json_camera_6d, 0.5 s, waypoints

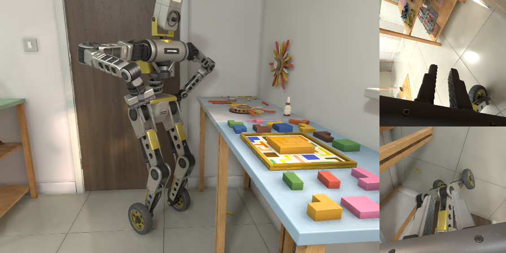R -181 -39 1126, 20 80 57, -82 45 -35, 28. L -223 -134 1998, -83 55 -11, 43 75 49, 18. Base. Camera 1145, 0 -97 -26
{"right": {"position": [-0.181, -0.039, 1.126], "rotation": [0.535, 0.394, -0.747, -0.820, 0.455, -0.348], "gripper": 0.028}, "left": {"position": [-0.223, -0.134, 1.998], "rotation": [-0.352, -0.364, 0.862, 0.431, 0.754, 0.495], "gripper": 0.018}, "base": [0.000, 0.000, 0.000]}

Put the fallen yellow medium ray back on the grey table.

{"right": {"position": [-0.181, -0.039, 1.126], "rotation": [0.535, 0.394, -0.747, -0.820, 0.454, -0.348], "gripper": 0.028}, "left": {"position": [-0.090, 0.059, 2.020], "rotation": [-0.628, -0.210, 0.749, 0.720, 0.209, 0.662], "gripper": 0.018}, "base": [0.000, 0.000, 0.000]}
